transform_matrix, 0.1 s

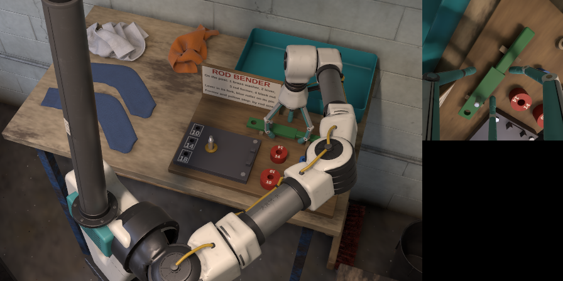R 651 44 41, 0 0 -100, -82 -57 0, 79, tips 0 -46 199, 40 23 200, -40 23 200. Camera -170 -567 1330, 39 46 -80, 75 -66 -1
matrix: 0.569 -0.823 -0.004 0.651 -0.823 -0.569 0.003 0.044 -0.005 0.002 -1.000 0.041; gripper: 0.079; thumb: 0.000 -0.046 0.199; index: 0.040 0.023 0.200; middle: -0.040 0.023 0.200

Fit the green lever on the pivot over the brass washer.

matrix: 0.569 -0.823 -0.004 0.651 -0.823 -0.569 0.003 0.044 -0.005 0.001 -1.000 0.041; gripper: 0.074; thumb: 0.000 -0.040 0.199; index: 0.036 0.021 0.200; middle: -0.035 0.020 0.200
